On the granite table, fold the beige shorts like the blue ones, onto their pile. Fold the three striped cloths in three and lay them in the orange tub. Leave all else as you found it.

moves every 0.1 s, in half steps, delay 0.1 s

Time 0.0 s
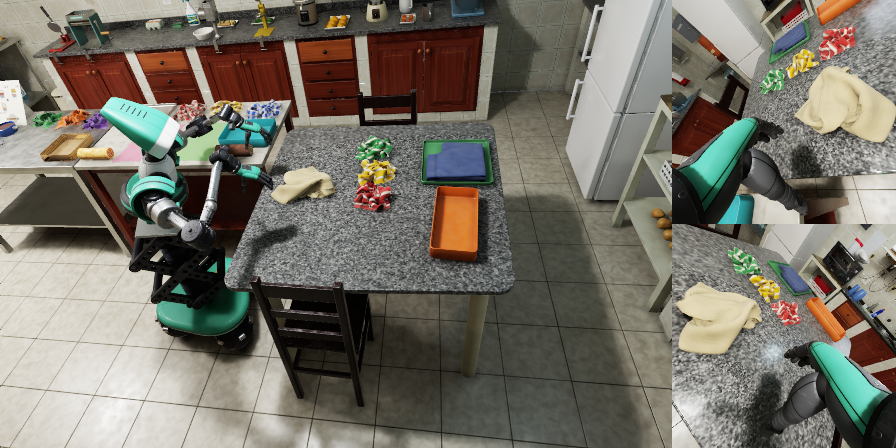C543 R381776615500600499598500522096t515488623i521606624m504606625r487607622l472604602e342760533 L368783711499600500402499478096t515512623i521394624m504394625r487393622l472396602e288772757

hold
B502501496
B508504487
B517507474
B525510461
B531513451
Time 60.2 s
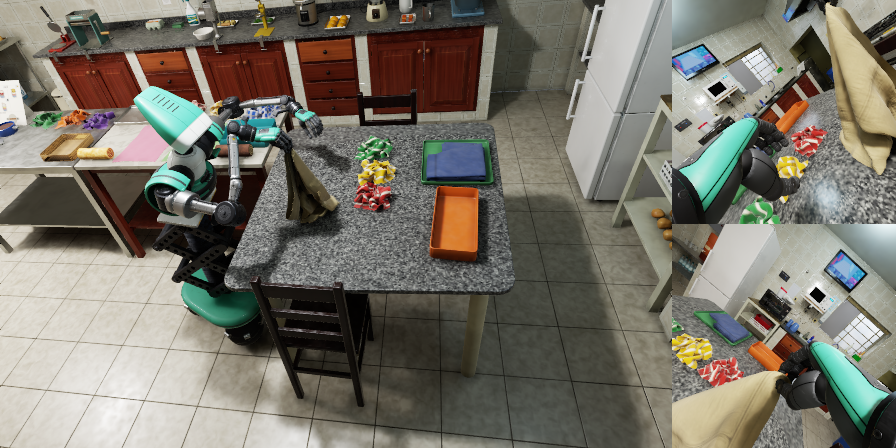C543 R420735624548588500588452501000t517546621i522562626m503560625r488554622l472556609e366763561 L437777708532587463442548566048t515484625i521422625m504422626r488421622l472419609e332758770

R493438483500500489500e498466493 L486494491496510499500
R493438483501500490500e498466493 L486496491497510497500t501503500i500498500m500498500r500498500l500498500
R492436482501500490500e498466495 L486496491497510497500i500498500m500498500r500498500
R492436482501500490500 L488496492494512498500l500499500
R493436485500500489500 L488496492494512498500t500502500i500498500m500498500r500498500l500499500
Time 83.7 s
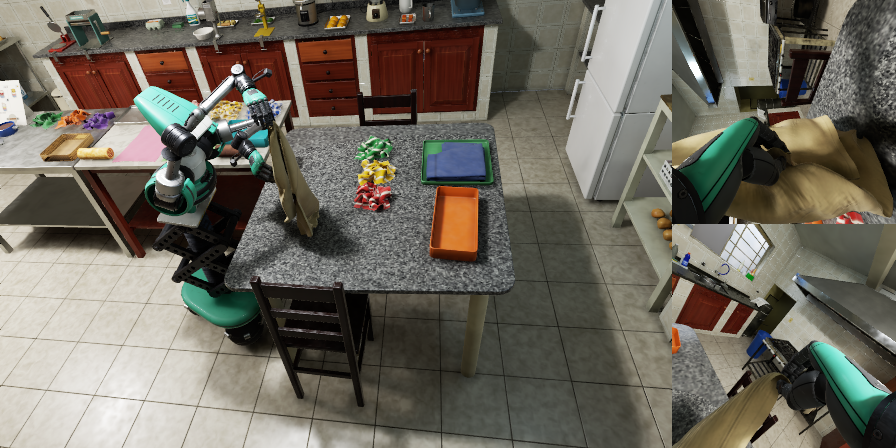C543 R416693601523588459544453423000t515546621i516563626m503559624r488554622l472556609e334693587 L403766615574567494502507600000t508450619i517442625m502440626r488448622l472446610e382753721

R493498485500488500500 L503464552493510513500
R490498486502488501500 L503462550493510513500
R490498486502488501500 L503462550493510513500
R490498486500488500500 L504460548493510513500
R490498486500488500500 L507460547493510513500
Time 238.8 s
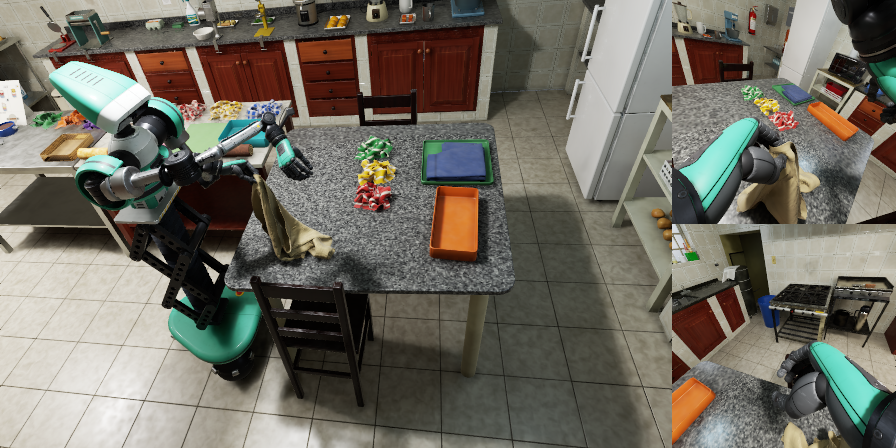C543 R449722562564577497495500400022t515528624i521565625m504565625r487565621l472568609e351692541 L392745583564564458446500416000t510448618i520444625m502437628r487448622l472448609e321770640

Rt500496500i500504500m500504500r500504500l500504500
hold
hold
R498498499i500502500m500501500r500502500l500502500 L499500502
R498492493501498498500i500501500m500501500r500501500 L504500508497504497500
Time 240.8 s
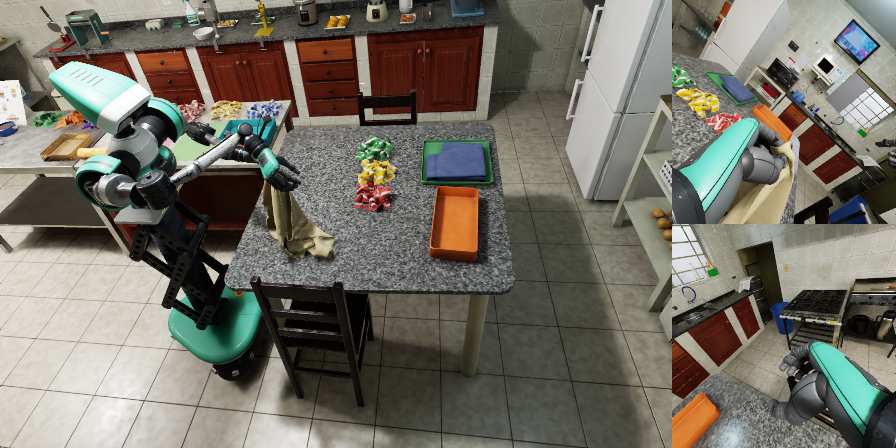C543 R441711538572569505506500400046t515516624i521577625m504578625r487578621l472580609e342687507 L403744606549519415413501450000t510448619i520445625m502438627r487449621l472448609e310753701

R470514453500490494500t500498500i500502500m500502500r500502500l500502500 L525476554506530502500e532324577
R461518448500490494500 L527466556506532502500e508354550
R461520450500490494500t500498500i500502500m500502500r500502500l500502500 L526462552506530502500e496392528
R464520458502492494500 L523464544506528502500e495426515
R469518468502492494500 L519468536506526502500e494452511
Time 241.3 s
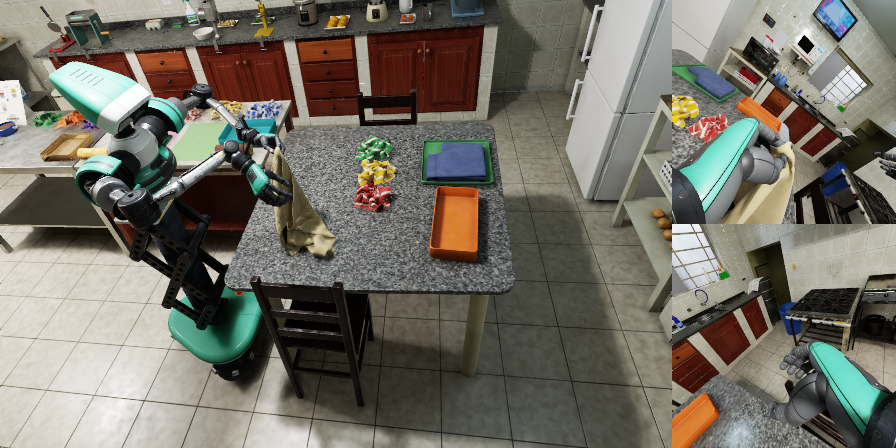C543 R433715526575565511515500401051t515514624i521580625m504580625r487581621l472583609e332690492 L409737619525523406403500474000t510448619i520445625m502438627r487449622l472448609e318714718

R473516474500494494500t500498500i500502500m500501500r500502500l500501500 L519468530504524501500e498468506
R476516479499494496500r500501500 L517468525504522499500e506476500
R476516483501494496500t501500500i499500500 L516470521504522499500e511484498
R474516484502494494500t501499500i500501500m500501500r500501500 L515468516511520498500
R472518484502494494500i499500500r500500501 L517464512520518492500
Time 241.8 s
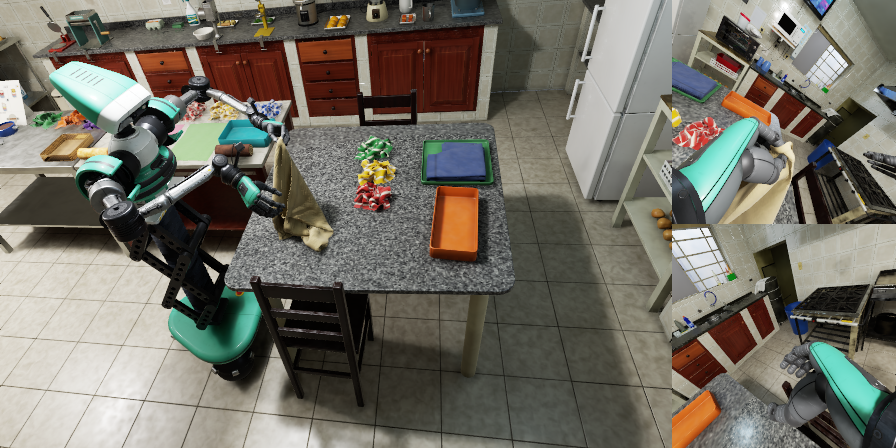C543 R426719520577561516520500402054t515512624i521581625m504581625r487582621l472584609e322694482 L413730626505526404400500495000t510448619i520445625m502438627r487449622l472448609e318706719

R473520486502496494500t500499500i500501500r500501500l500501500 L517464512527514489500
R473520486502496494500 L517464510527512489500
R472522488500496494500t500499500 L517462510527510489500
R472522488500498494500 L517462510528512487500
R474522491502498494500i500501500m500501500r500501500 L516462508528512487500
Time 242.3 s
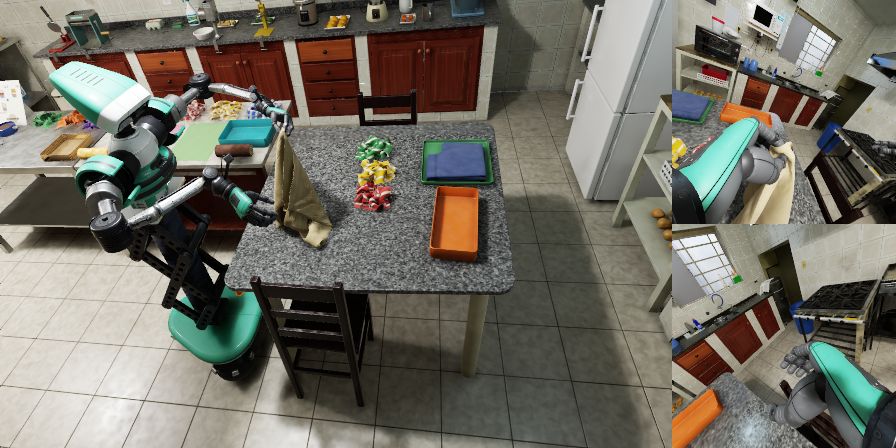C543 R419725517580557520524500403056t515511624i521582625m504582625r487583621l472585609e313697476 L417722629497548412401509508000t510448619i520445625m502438627r487449622l472448609e322702718

R476520491503496492500r501500500 L515462505527512489500
R476522491502496494500t500499500r500501500l501501500 L515462505527512489500
R475522493502496494500l501500500 L513464505527512489500
R476520496502498494500i500501500m500501500l500501500 L512466502528512487500
R476520496503498492500 L512466502528512487500
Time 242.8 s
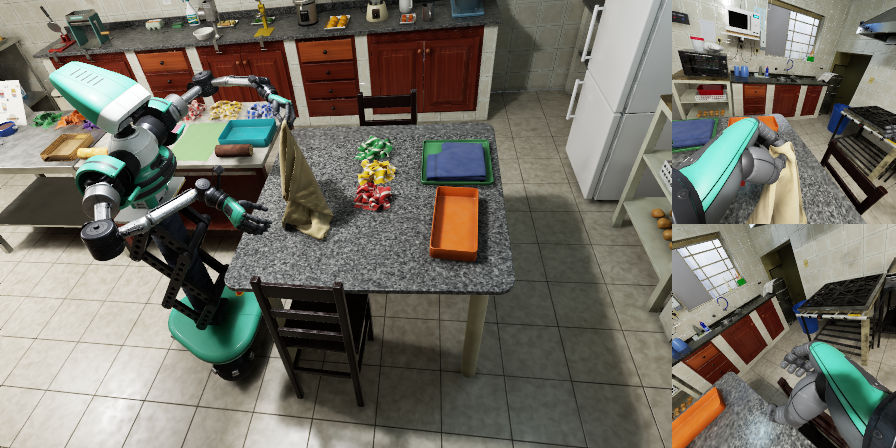C543 R413730515582552523527500404058t515510624i521583625m504583625r487584621l473586609e306701472 L421714631494568427404515522000t510448618i520445625m502438627r487449622l472448609e328698715

R478518496501496492500t500499500r500501500l500501500 L511466500527512489500
R480518497500496494500 L510466497527512489500e526470480
R479516499502496494500i500501500m500501500 L508468496528512487500
R480516501502498494500i501500500 L506468496526514486500
R480516503502498494500t500499500i500501500l500501500 L505470493524514485500
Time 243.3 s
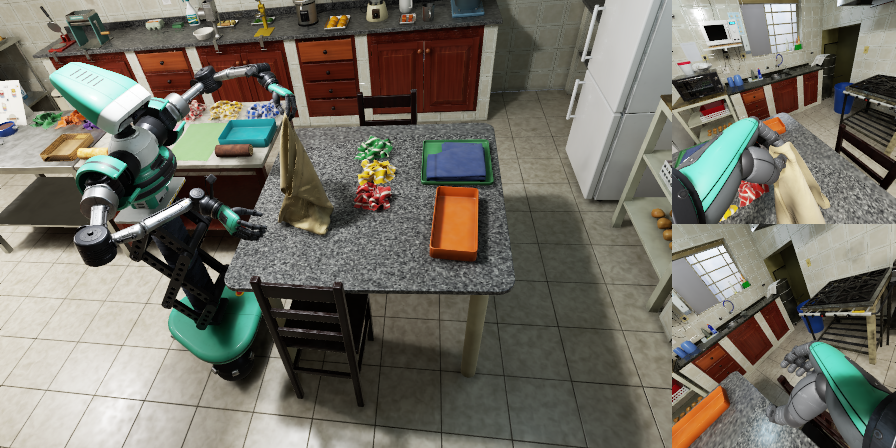C543 R408734515584547526529500404059t515510624i521584625m504584625r487585621l472587609e299704470 L424708632495584445408518535000t510448618i520445625m502438627r487449622l472448609e334692710

R482514504502498494500l500501500 L505470491523516483500
R483514505r500501500 L504472489521516482500
R485514505501498496500 L503472486521516482500
R485514505502498494500t500499500i500501500m501501500 L502472484521516482500
R485514507502498494500t500499500i501500500 L502472482521516482500
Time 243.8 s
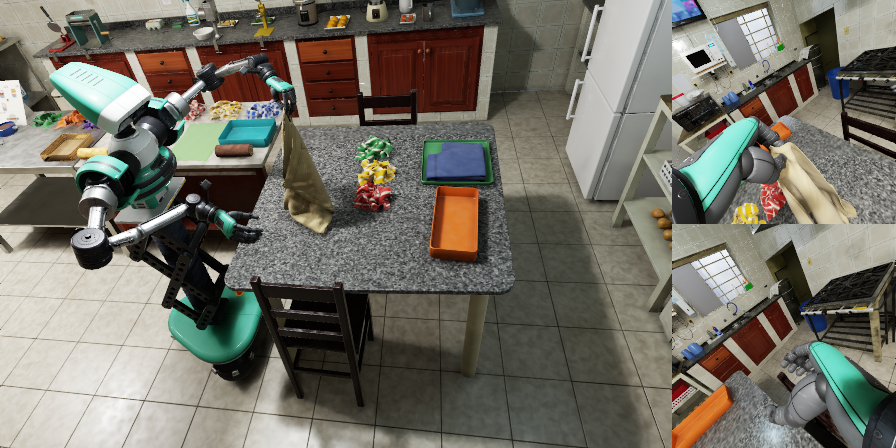C543 R404739516586543528531500405061t515509624i521585625m504584625r487585621l472588609e296706469 L426700630503594466418522553000t510448618i520445625m502438628r487449622l472448609e339688706

R484512509i500501500m500501500r500501500 L501472479523516483500
R484512509501500496500 L500472477523516483500
R486512510502498494500m500501500l500501500 L500474477521516482500
R486514510502498494500e491524501 L500476477521516482500
R486514510502498494500t500499500i500501500e485530499 L498474476523516483500
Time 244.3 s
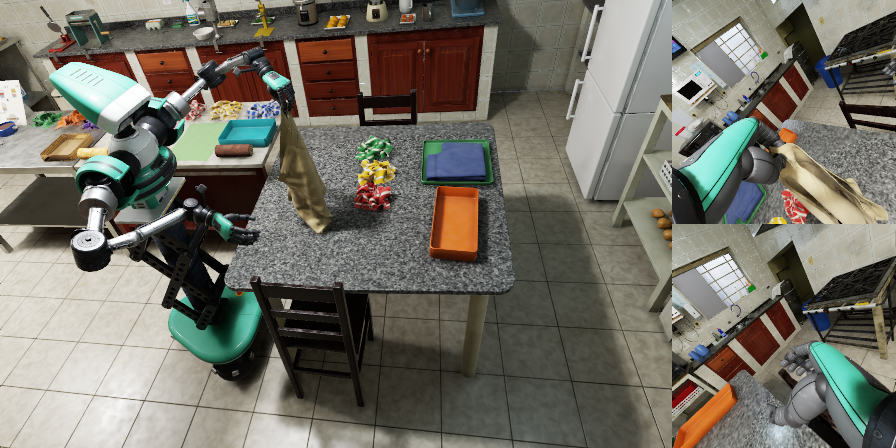C543 R400742518587538530532500405063t515508624i521586625m504586625r487586621l472589609e294707469 L427694625514598483431521569000t510447618i520445625m502438628r487449622l472448609e344683700

R486514510i500501500e487530500 L497474473523516483500
R488510511502498494500m500501500r500501500e489530502 L497478473521516482500
R488512511502498494500e488534504 L497478473521516482500
R487512512502498494500t500499500l500501500e490530505 L497478473523516483500
R487510512e492528506 L495480473523516483500
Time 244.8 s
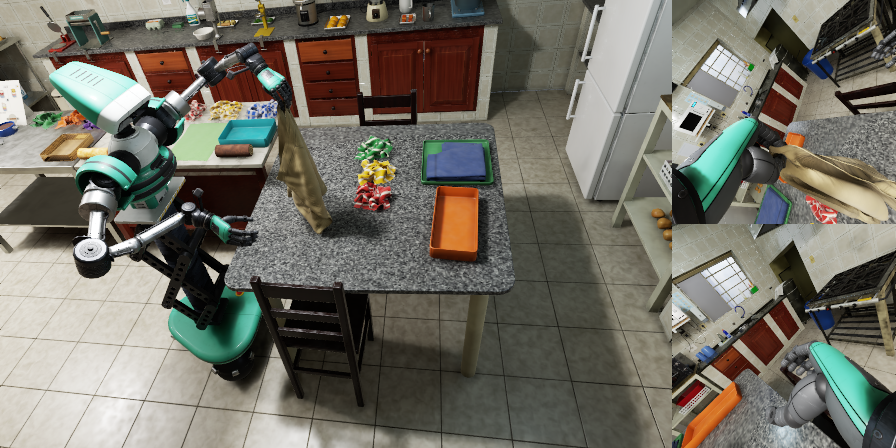C543 R397745521588534532534500406064t515507624i521586625m504587625r487587621l472589609e291715469 L427688619528596500445516582000t510447618i520445625m502437628r487449622l472448609e347678695

R487510512502500494500i500501500r500501500e490526503 L494482475521516482500
R487512512502500494500e488530504 L492482474521516482500
R486512514502498494500e487530506 L492482476518516479500
R486512514502498494500e487532508 L492482474513516475500
R488510517503500492500e488534509 L492484476509516474500
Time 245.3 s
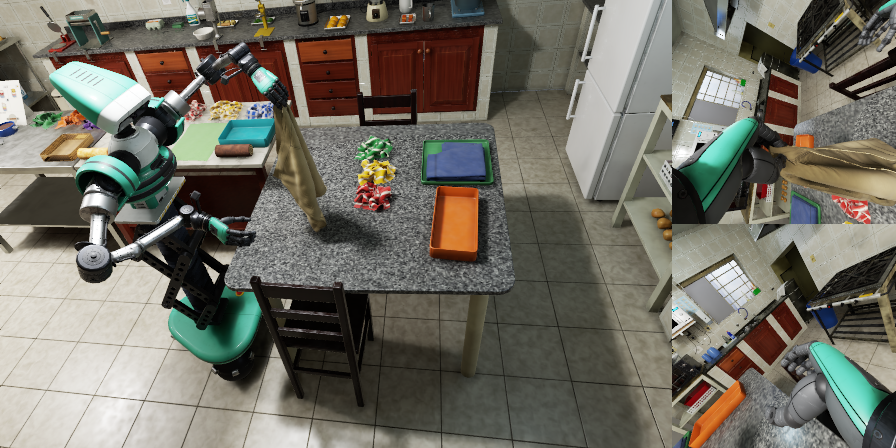C543 R394748525589530533535499406065t515507624i521587625m504587625r487588621l472590609e288723471 L426684612544589512460508591000t510447618i520445625m502437628r487449622l472448609e348674690

R487510519e490536511 L490486475509516474500
R489510519502500494500e492534512 L490486475508516473500
R488512521505500493500e493534513 L490488473508516473500
R488510521503500492500e495534513 L492488469508516473500
R489510524502500494500e495534515 L492488469508516473500
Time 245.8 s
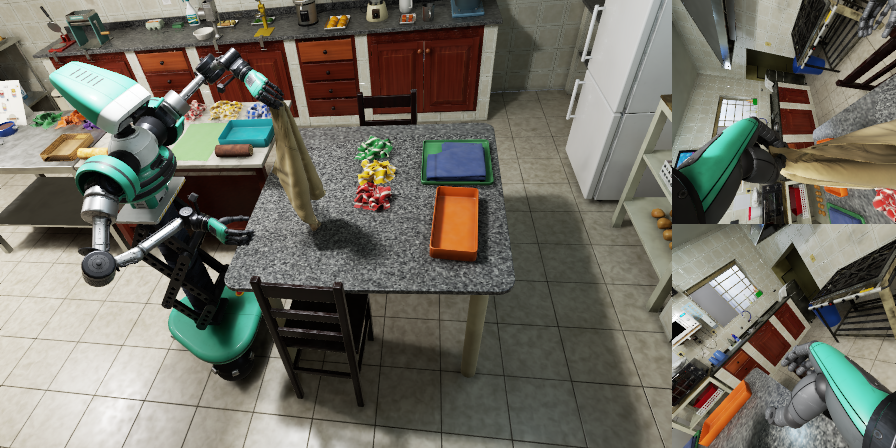C543 R391751530591524534535500406065t515507624i521587625m504587625r487588621l472590609e286731473 L425680605566575510475509596000t510447618i520445625m502437628r487449622l472448609e348673691

R491508518501500496500e497526514 L494490476505512479500
hold
L499498497501502498500
hold
hold
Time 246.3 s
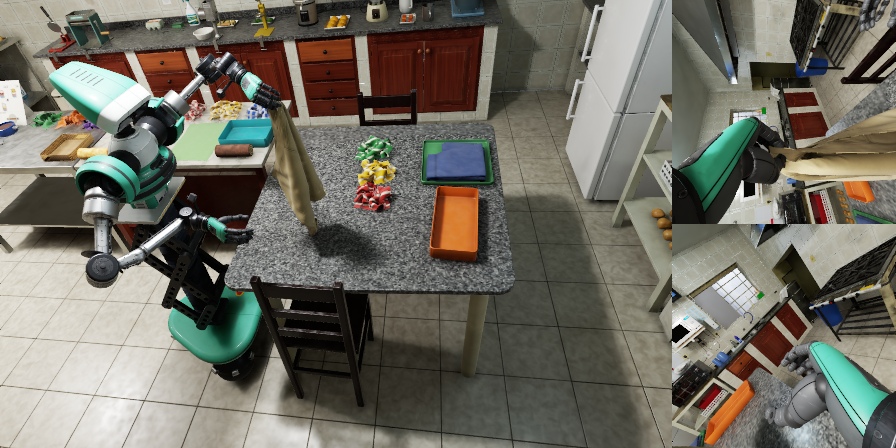C543 R389752532592522534535500406065t515507624i521587625m504587625r487588621l472590609e285736476 L425679601574566507483508598000t510447618i520445625m502437628r487449622l472448609e347674691

R494502511501500496500 L494496487504506489500
R490506522502500494500 L490492475506512477500
R487510529504500495500e499536521 L488490468508516473500
R489510530504500495500e496538522 L491490467508516473500e499498497
R490510528502500494500e498536523 L491492465508516473500e501496496
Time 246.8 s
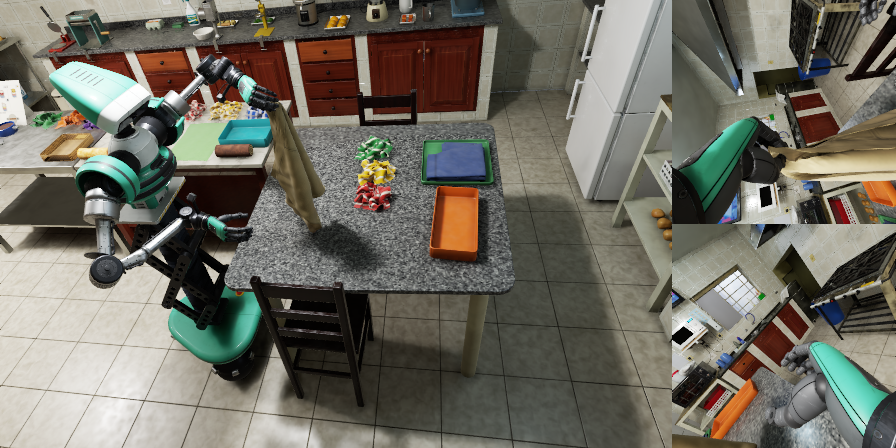C543 R388753537592518534535501406065t515507624i521587625m504587625r487588621l472590609e285740478 L424677596584555503493506600000t510447618i520445625m502437628r487449622l472448609e348674691

R492508527500500494500e498530523 L491492465508516473500
R494508523502500494500 L493494472508514477500
R495504520 L495494479506510483500
R496502511501500498500
L499498497499502496500
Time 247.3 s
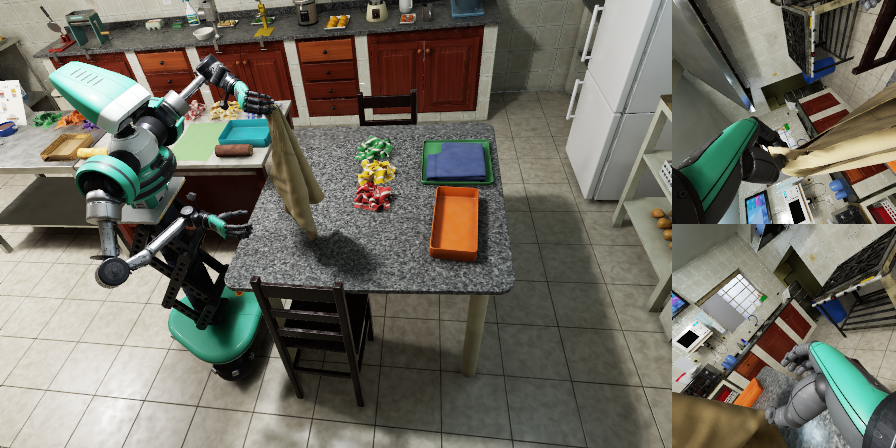C543 R386755543593514534535500406065t515507624i521587625m504587625r487588621l472590609e285748483 L423675589592538496505500600000t510447618i520445625m502437628r487449622l472448609e348673690

L498498499
hold
hold
hold
hold
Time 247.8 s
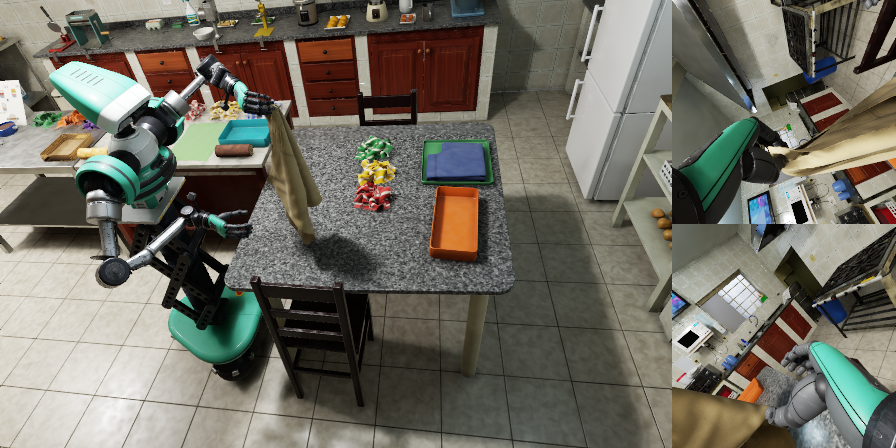C543 R386755543593514534534500406065t515507624i521587625m504587625r487588621l472590609e285748483 L423675588593537495505500600000t510447618i520445625m502437628r487449622l472448609e348674690

hold
hold
hold
hold
hold
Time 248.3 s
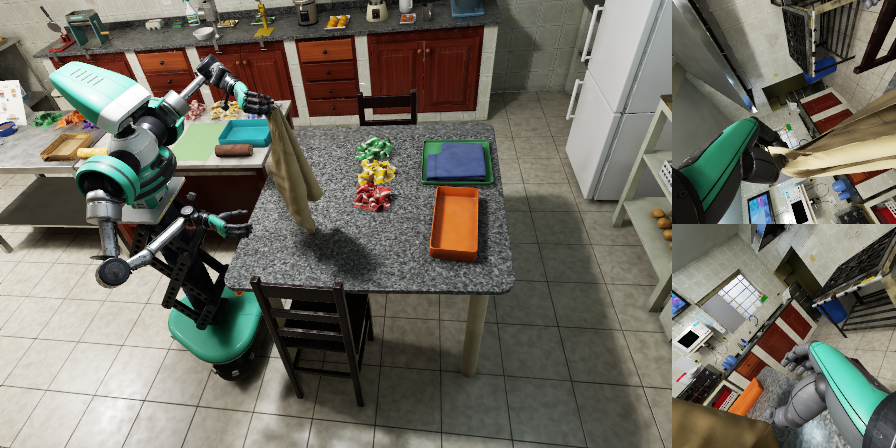C543 R386755543593514534534500406065t515507624i521587625m504587625r487588621l472590609e285748483 L423675588593537495505500600000t510447618i520445625m502437628r487449622l472448609e348674690

hold
hold
hold
hold
hold
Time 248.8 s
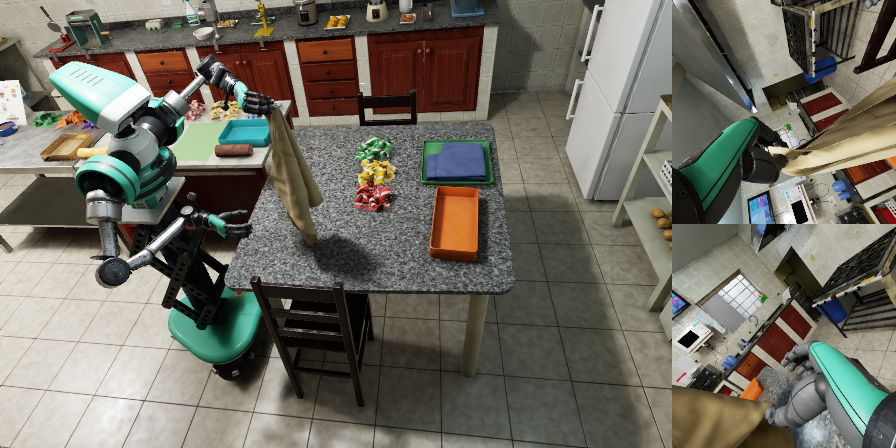C543 R386755543593514534534500406065t515507624i521587625m504587625r487588621l472590609e285748483 L423675588593537495505500600000t510447618i520445625m502437628r487449622l472448609e348674690

hold
hold
hold
hold
hold
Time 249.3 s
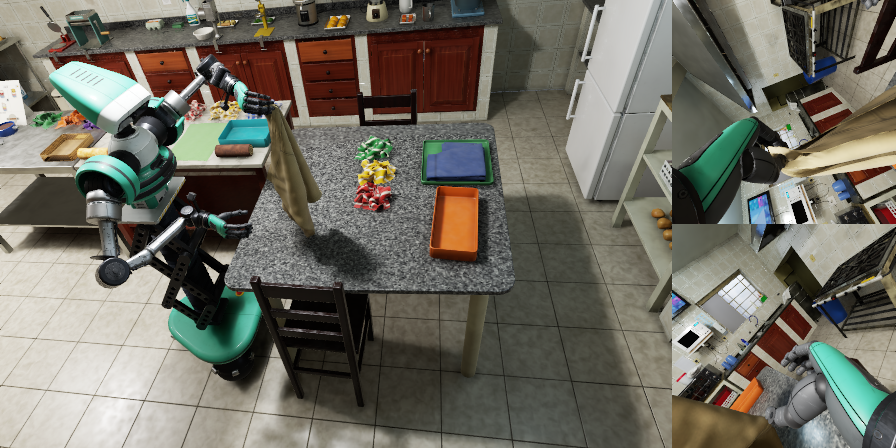C543 R386755543593514534534500406065t515507624i521587625m504587625r487588621l472590609e285748483 L423675588593537495505500600000t510447618i520445625m502437628r487449622l472448609e348674690

hold
hold
hold
hold
hold
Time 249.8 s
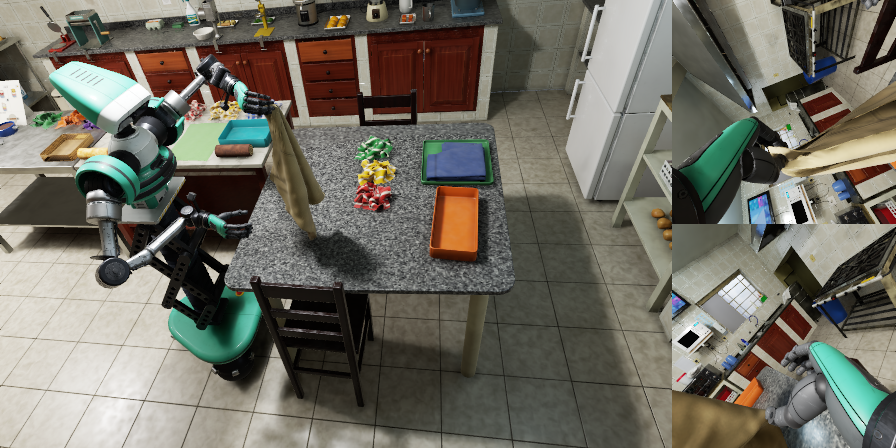C543 R386755543593514534534500406065t515507624i521587625m504587625r487588621l472590609e285748483 L423675588593537495505500600000t510447618i520445625m502437628r487449622l472448609e348674690

hold
hold
hold
hold
hold
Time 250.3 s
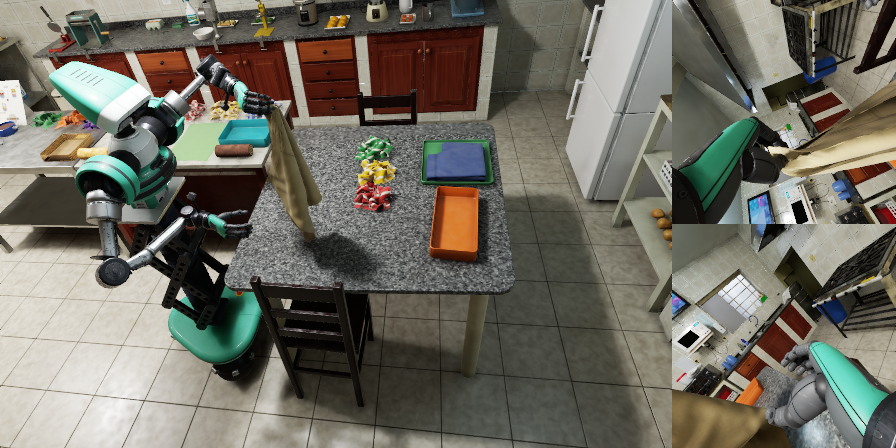C543 R386755543593514534534500406065t515507624i521587625m504587625r487588621l472590609e285748483 L423675588593537495505500600000t510447618i520445625m502437628r487449622l472448609e348674690

hold
hold
hold
hold
hold
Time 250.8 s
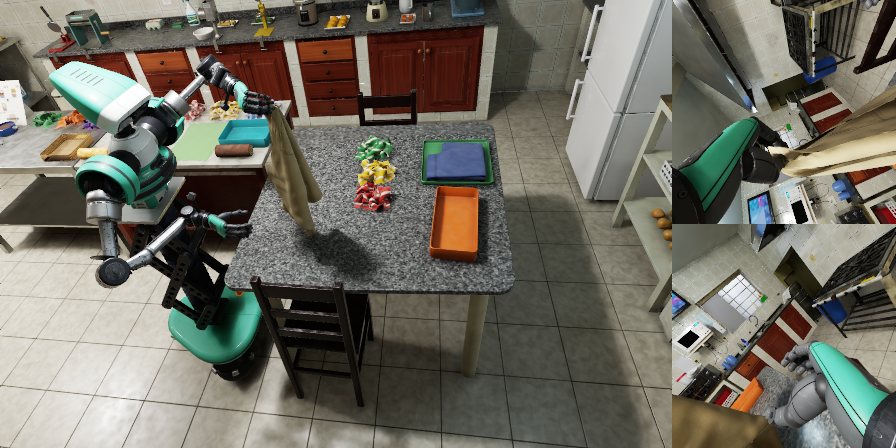C543 R386755543593514534534500406065t515507624i521587625m504587625r487588621l472590609e285748483 L423675588593537495505500600000t510447618i520445625m502437628r487449622l472448609e348674690

hold
hold
hold
hold
hold
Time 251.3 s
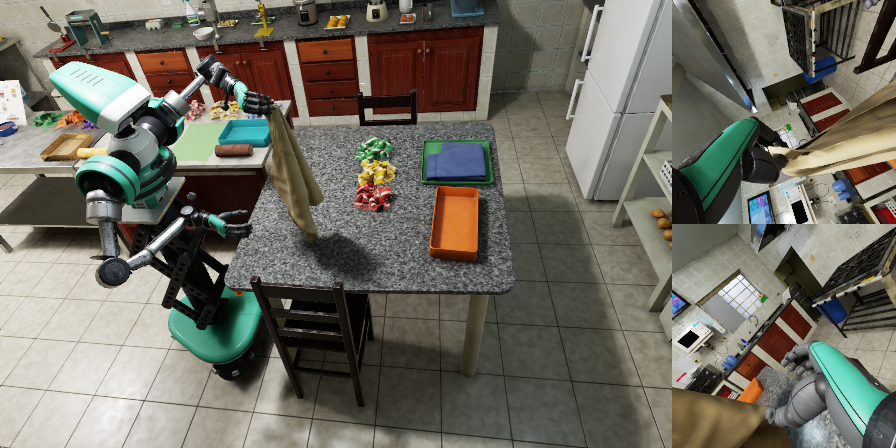C543 R386755543593514534534500406065t515507624i521587625m504587625r487588621l472590609e285748483 L423675588593537495505500600000t510447618i520445625m502437628r487449622l472448609e348674690

hold
hold
hold
hold
hold
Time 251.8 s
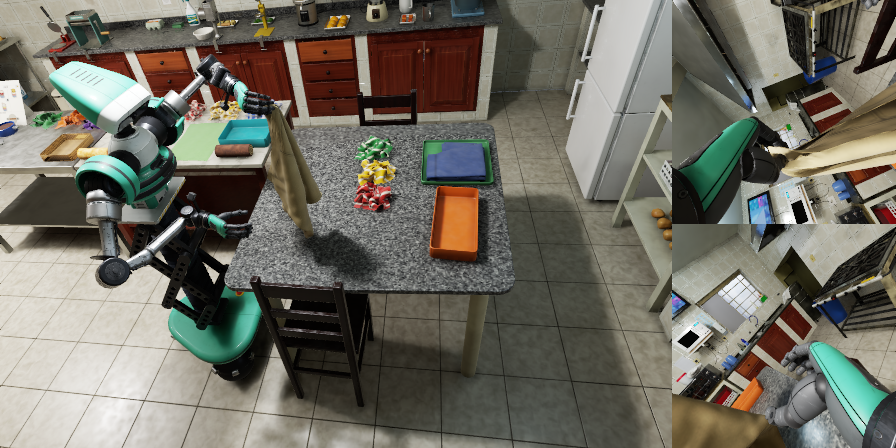C543 R386755543593514534534500406065t515507624i521587625m504587625r487588621l472590609e285748483 L423675588593537495505500600000t510447618i520445625m502437628r487449622l472448609e348674690

hold
hold
hold
hold
hold
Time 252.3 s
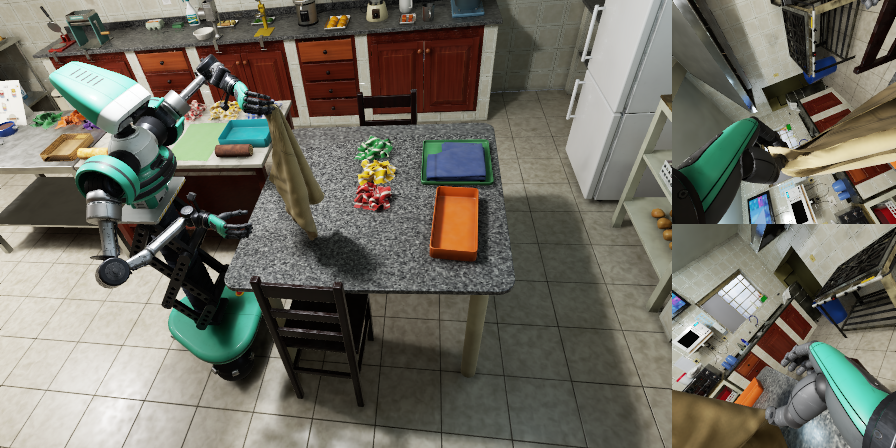C543 R386755543593514534534500406065t515507624i521587625m504587625r487588621l472590609e285748483 L423675588593537495505500600000t510447618i520445625m502437628r487449622l472448609e348674690

hold
hold
hold
hold
hold
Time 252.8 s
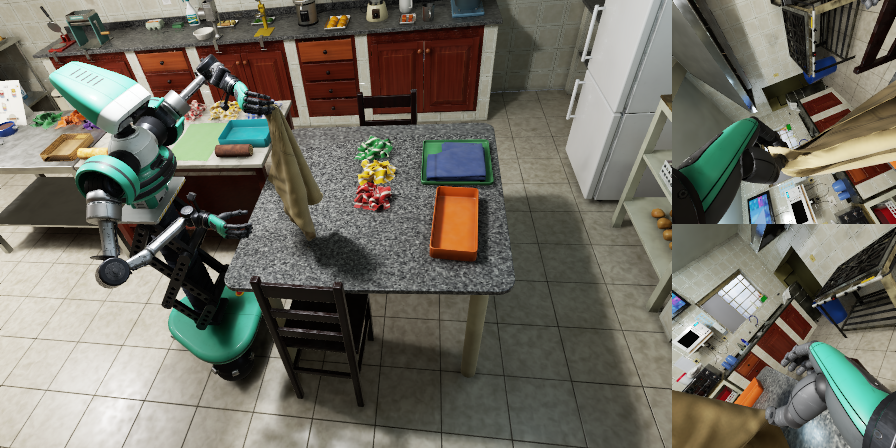C543 R386755543593514534534500406065t515507624i521587625m504587625r487588621l472590609e285748483 L423675588593537495505500600000t510447618i520445625m502437628r487449622l472448609e348674690

hold
hold
hold
hold
hold
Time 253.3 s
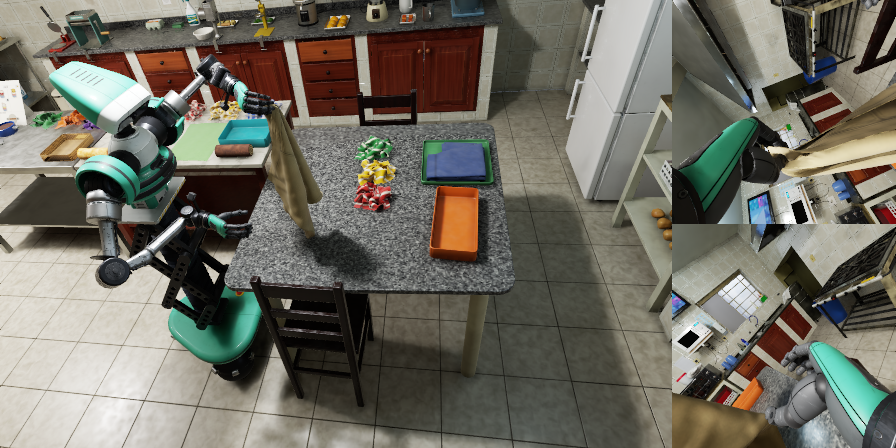C543 R386755543593514534534500406065t515507624i521587625m504587625r487588621l472590609e285748483 L423675588593537495505500600000t510447618i520445625m502437628r487449622l472448609e348674690

hold
hold
hold
hold
hold
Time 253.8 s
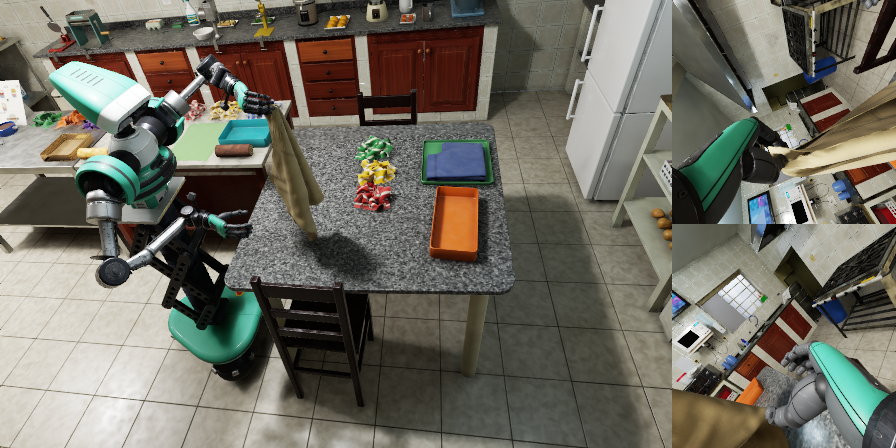C543 R386755543593514534534500406065t515507624i521587625m504587625r487588621l472590609e285748483 L423675588593537495505500600000t510447618i520445625m502437628r487449622l472448609e348674690

hold
hold
hold
hold
hold
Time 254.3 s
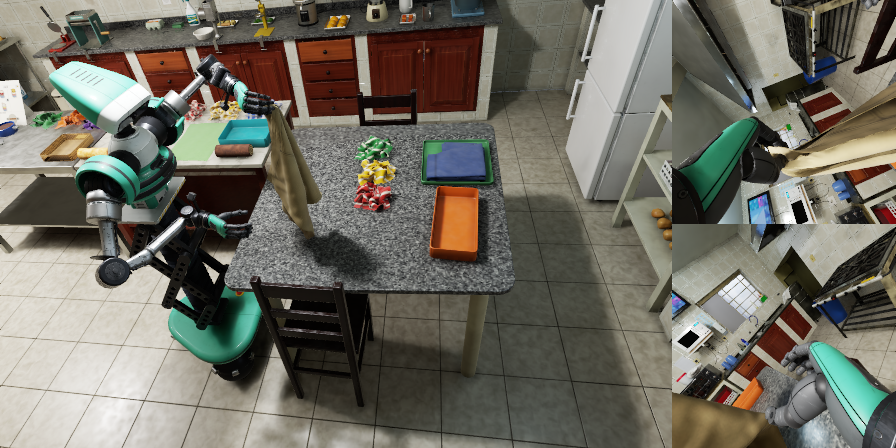C543 R386755543593514534534500406065t515507624i521587625m504587625r487588621l472590609e285748483 L423675588593537495505500600000t510447618i520445625m502437628r487449622l472448609e348674690

hold
hold
hold
hold
hold
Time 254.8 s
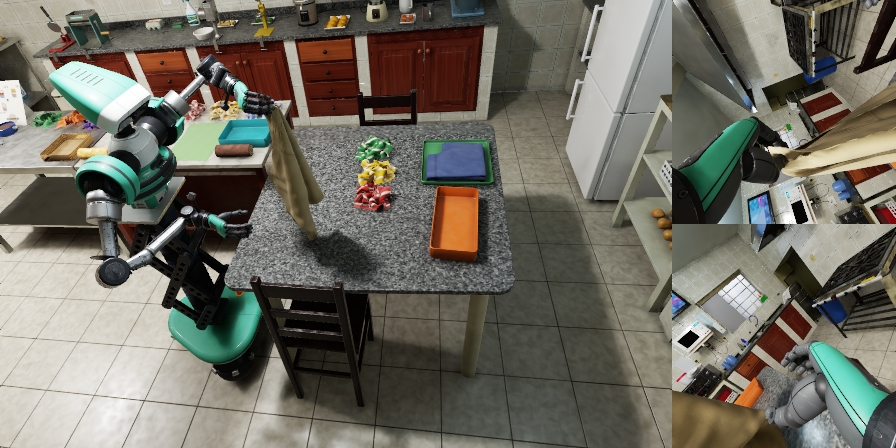C543 R386755543593514534534500406065t515507624i521587625m504587625r487588621l472590609e285748483 L423675588593537495505500600000t510447618i520445625m502437628r487449622l472448609e348674690

hold
hold
hold
hold
hold
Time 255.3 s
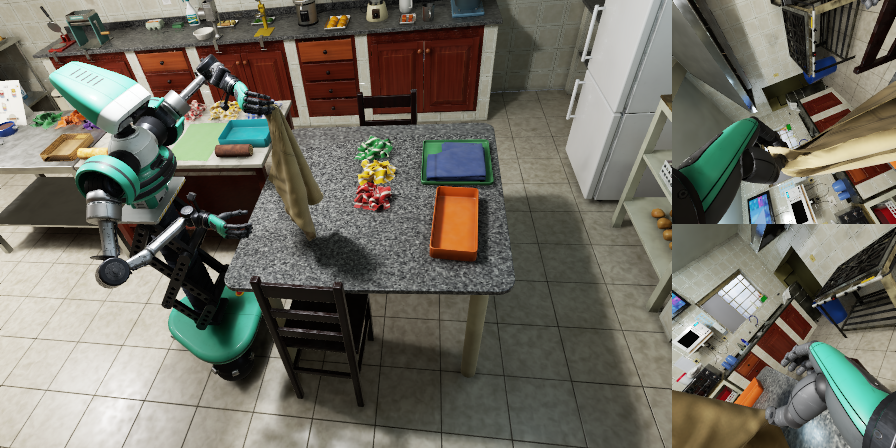C543 R386755543593514534534500406065t515507624i521587625m504587625r487588621l472590609e285748483 L423675588593537495505500600000t510447618i520445625m502437628r487449622l472448609e348674690

hold
hold
hold
hold
hold
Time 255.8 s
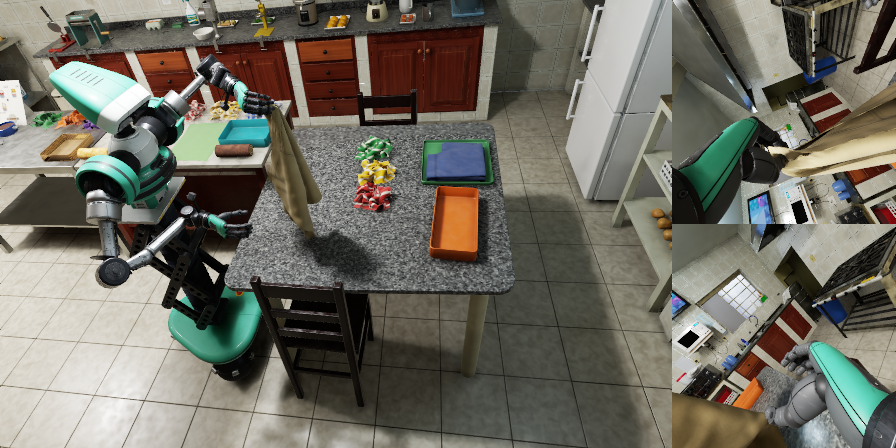C543 R386755543593514534534500406065t515507624i521587625m504587625r487588621l472590609e285748483 L423675588593537495505500600000t510447618i520445625m502437628r487449622l472448609e348674690

hold
hold
hold
hold
hold
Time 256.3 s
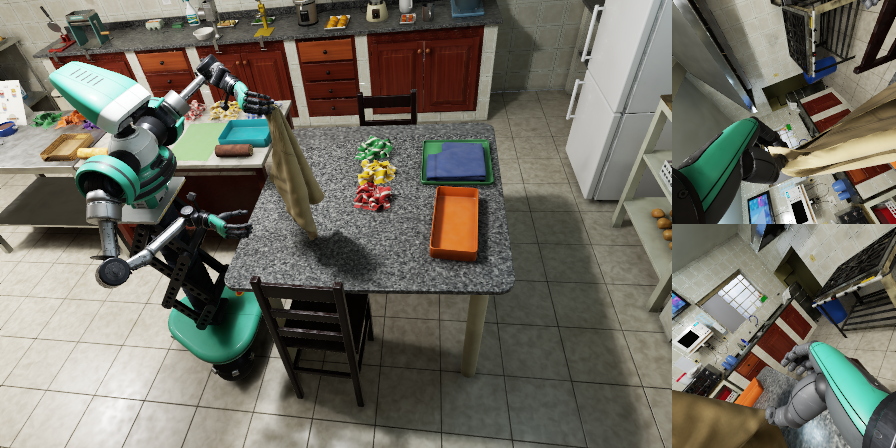C543 R386755543593514534534500406065t515507624i521587625m504587625r487588621l472590609e285748483 L423675588593537495505500600000t510447618i520445625m502437628r487449622l472448609e348674690

hold
hold
hold
hold
hold
